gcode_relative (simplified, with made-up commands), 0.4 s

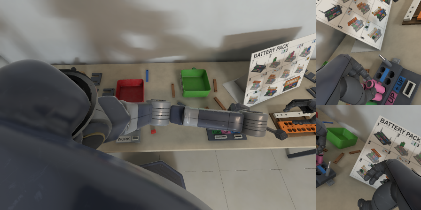R 614 -304 992, -8 33 -94, 55 80 23, 40, tips 15 19 125, 24 74 126, 6 74 125, -10 40 66, -21 39 60. L 491 -120 938, 1 1 -100, -100 -9 -2, 5, tips 16 -33 124, 15 -61 126, 6 -45 62, -10 -43 56, -22 -42 51. Base. Head 34 60. Camera 90 34 1527, 41 27 -87, 55 -83 0

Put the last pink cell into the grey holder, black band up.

T1 G91 G1 X0.0 Y0.0 Z0.0 A0.0 B0.0 C0.0 S39.5
T2 G91 G1 X-0.5 Y0.0 Z-3.4 A0.1 B-1.1 C0.0 S0.0
